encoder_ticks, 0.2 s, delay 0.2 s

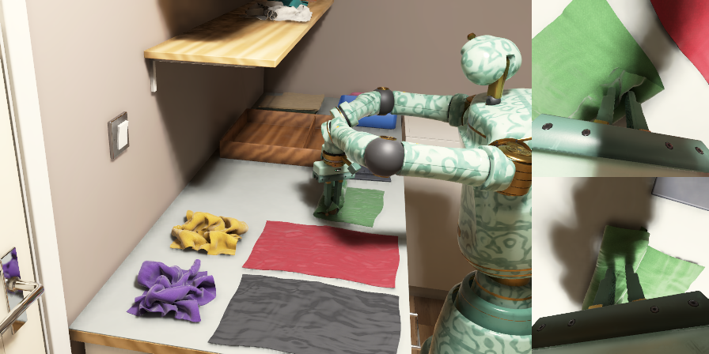R joints 103 22 -86 95 126 -114 -10, 528 -64 37, 0 -1 -100, -86 -51 0, 17. L joints 114 21 -101 93 128 -98 40, 536 71 32, -1 0 -100, 86 51 -1, 17. Torso joints 194. Base. Camera 466 1579 740, 16 -91 -39, -98 -19 3
3223,2294,1066,3127,3478,748,1940,17,3343,2292,896,3103,3507,931,2504,17,194,0,0,2048

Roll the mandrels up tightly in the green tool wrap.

3220,2294,1066,3127,3474,749,1939,17,3342,2292,895,3102,3506,931,2504,17,193,0,0,2048
